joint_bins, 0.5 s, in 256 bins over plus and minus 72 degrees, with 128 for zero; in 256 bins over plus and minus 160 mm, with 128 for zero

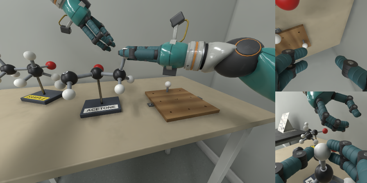R joints 42 34 -28 111 87 -28 56, 496 41 1013, 36 93 2, 93 -36 -7, 19, tips 0 -18 145, 12 17 146, -12 18 146. L joints 133 66 -127 94 -20 22 7, 614 122 1046, 42 -61 -68, 90 17 40, 44, tips 0 31 145, 12 -30 147, -12 -29 147. Torso joints 453. Base. Head 2 24. Camera 198 3 1031, 91 3 -40, 4 -100 0

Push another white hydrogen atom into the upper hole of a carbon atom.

127 127 127 126 129 128 125 9 128 128 128 128 128 128 128 128 128 128 128 128 128 128 128 128 89 128 128 128 128 128 128 128 128 128 128 128 128 128 128 128
